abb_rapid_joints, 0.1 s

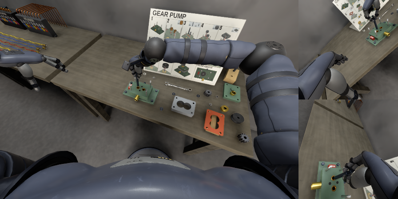R joints 89 20 -90 106 59 -64 54, 505 73 1010, 1 2 -100, 78 63 3, 2, tips 15 38 124, 24 57 125, 6 54 125, -10 43 56, -22 42 51. L joints 77 102 -64 121 106 -64 -10, 401 400 1093, 0 0 -100, -87 50 0, 96, tips 15 12 123, 21 -106 124, 4 -106 125, -13 -107 122, -28 -104 102. Torso joints 708. Base. Head 1 58. Camera 119 3 1404, 52 1 -85, 2 -100 0
T_ROB_R: MoveAbsJ [89.3,19.8,-90.3,105.6,59.2,-64.1,54.2], vmax, fine, tool0;
T_ROB_R: g_MoveTo 2.4;
T_ROB_R: Set_thumb [15.2,38.0,124.1];
T_ROB_R: Set_index [23.8,57.1,125.3];
T_ROB_R: Set_middle [5.8,53.7,125.3];
T_ROB_R: Set_ring [-10.0,43.2,55.9];
T_ROB_R: Set_little [-21.7,41.7,51.0];
T_ROB_L: MoveAbsJ [77.3,101.5,-63.7,120.5,105.6,-64.0,-10.2], vmax, fine, tool0;
T_ROB_L: g_MoveTo 96.0;
T_ROB_L: Set_thumb [15.1,12.0,123.1];
T_ROB_L: Set_index [21.1,-105.7,124.2];
T_ROB_L: Set_middle [4.0,-106.2,125.3];
T_ROB_L: Set_ring [-12.5,-106.9,121.5];
T_ROB_L: Set_little [-28.1,-104.4,102.2];
Set_torso [708.0];
Set_base [0.0,0.0,0.0];
Set_head [1.3,58.4];

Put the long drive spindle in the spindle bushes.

T_ROB_R: MoveAbsJ [87.4,19.4,-91.3,105.0,56.5,-62.6,54.2], vmax, fine, tool0;
T_ROB_R: g_MoveTo 0.0;
T_ROB_R: Set_thumb [15.5,47.9,121.0];
T_ROB_R: Set_index [22.6,50.3,123.5];
T_ROB_R: Set_middle [5.7,50.3,123.8];
T_ROB_R: Set_ring [-10.1,43.5,55.6];
T_ROB_R: Set_little [-21.3,41.7,51.1];
T_ROB_L: MoveAbsJ [77.4,101.6,-63.7,120.6,105.7,-64.0,-10.2], vmax, fine, tool0;
Set_base [0.1,0.0,0.0];
